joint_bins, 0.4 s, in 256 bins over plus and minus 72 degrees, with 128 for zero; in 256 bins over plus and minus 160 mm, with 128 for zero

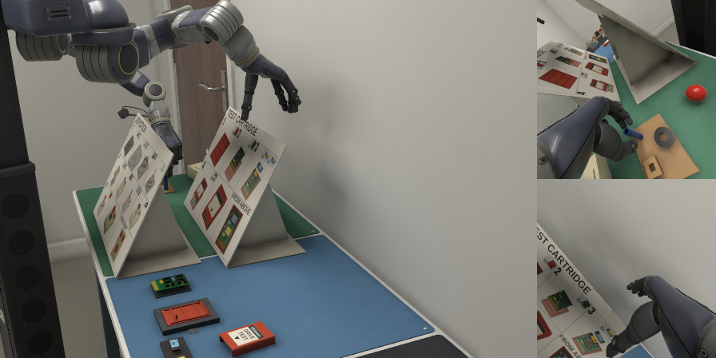R joints -28 96 77 124 -65 -101 -92, 392 -330 322, 0 0 -100, 100 0 0, 96, tips 15 -12 123, 21 106 124, 4 106 125, -13 107 122, -28 104 102. L joints 52 81 -126 93 125 -44 -89, 364 154 60, 0 0 -100, 26 97 0, 26, tips 15 -26 125, 23 -67 125, 6 -67 125, -10 -40 66, -21 -39 60. Torso joints 649. Base. Camera -440 -1483 666, 55 76 -34, 80 -59 -4

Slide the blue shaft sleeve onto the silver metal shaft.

128 128 128 128 128 128 128 255 128 128 128 128 128 128 128 128 128 128 128 128 128 128 128 128 128 128 127 128 128 128 47 128 124 129 128 131 128 128 131 128 128 128 128 128 128 128 128 128 128 128
